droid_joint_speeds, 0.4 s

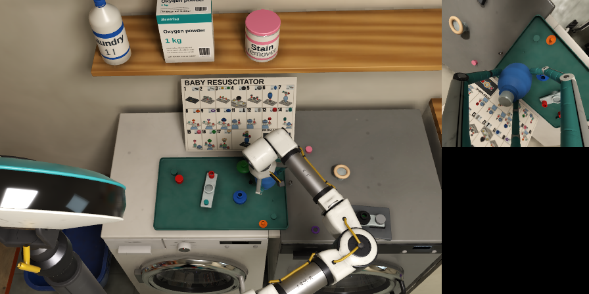R joints 93 63 -83 101 -104 87 114, 584 -329 158, 30 -11 -95, -20 96 -18, 71, tips 0 -40 199, 37 22 199, -36 22 199. Torso joints 362. Base. Camera -194 -260 1564, 54 5 -84, 4 -100 -4

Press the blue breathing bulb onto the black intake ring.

[-0.04, 0.50, 0.10, -0.05, 0.02, -0.01, -0.26, 0.68, 0.000, 0.000, 0.000, 0.000, 0.000, 0.000, 0.000, 0.000, 0.000, 0.000, 0.000, 0.000, 0.000]
